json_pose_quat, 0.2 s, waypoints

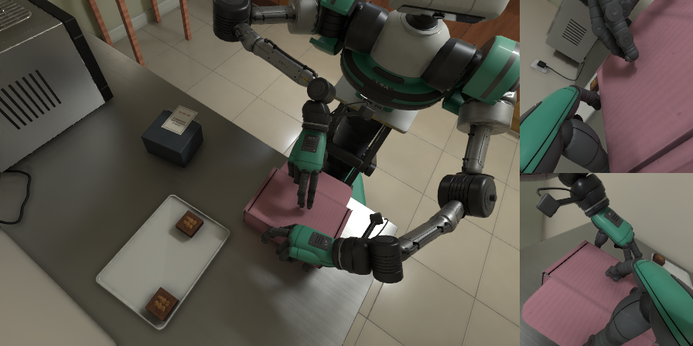R 484 -12 989, 12 28 -95, 97 17 17, 96, tips 16 -14 123, 24 105 124, 6 106 126, -10 41 66, -21 39 60. L 645 19 949, 27 -24 -93, 0 97 -25, 96, tips 15 8 124, 23 -102 125, 6 -102 125, -10 -40 67, -21 -39 59. Base. Camera 850 20 1586, -46 -22 -86, -56 83 8
{"right": {"position": [0.484, -0.012, 0.989], "rotation": [0.045, -0.627, -0.763, -0.149], "gripper": 0.096, "thumb": [0.016, -0.014, 0.123], "index": [0.024, 0.105, 0.124], "middle": [0.006, 0.106, 0.126], "ring": [-0.010, 0.041, 0.066], "little": [-0.021, 0.039, 0.060]}, "left": {"position": [0.645, 0.019, 0.949], "rotation": [0.136, -0.018, 0.983, -0.123], "gripper": 0.096, "thumb": [0.015, 0.008, 0.124], "index": [0.023, -0.102, 0.125], "middle": [0.006, -0.102, 0.125], "ring": [-0.010, -0.040, 0.067], "little": [-0.021, -0.039, 0.059]}, "base": [0.000, 0.000, 0.000]}

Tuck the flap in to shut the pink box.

{"right": {"position": [0.484, -0.011, 0.971], "rotation": [-0.076, -0.592, -0.762, -0.253], "thumb": [0.015, -0.011, 0.124], "middle": [0.006, 0.105, 0.125]}, "left": {"rotation": [0.137, -0.021, 0.983, -0.122], "thumb": [0.015, 0.009, 0.125], "index": [0.023, -0.103, 0.126], "ring": [-0.010, -0.040, 0.066], "little": [-0.022, -0.039, 0.060]}, "base": [0.001, 0.000, 0.000]}
